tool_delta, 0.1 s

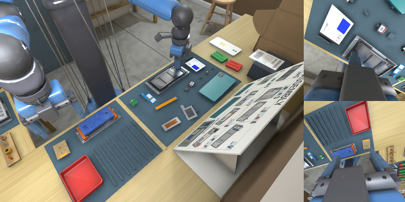R -260 410 244, 0 100 0, -84 0 -55, 94. L 91 547 605, 0 100 0, -41 0 -91, 0. Base. Camera 581, -4 80 60, 100 4 0

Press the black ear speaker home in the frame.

L500502500500500472500 B500500500
